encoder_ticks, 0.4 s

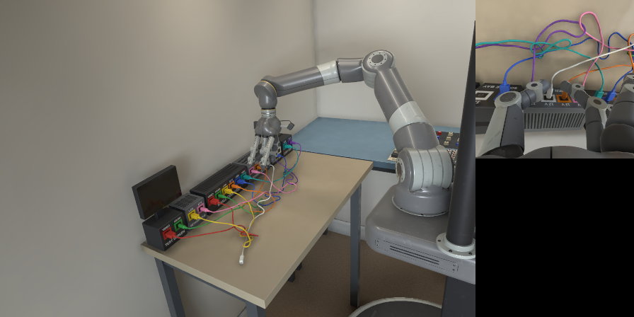R joints 55 55 75 88 -73 93 -106, 637 -79 81, -3 13 -99, -17 98 14, 20, tips 0 -23 176, 30 124 158, 0 20 178, -30 120 161. Torso joints 605. Base. Camera -143 940 653, 63 -67 -40, -76 -64 -13
2679,2672,2900,3044,1214,3103,846,20,0,-23,176,30,124,158,0,20,178,-30,120,161,605,0,0,2048

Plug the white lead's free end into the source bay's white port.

2659,2653,2942,3114,1205,3108,770,18,0,-22,176,30,125,157,0,20,178,-30,122,159,606,0,0,2048
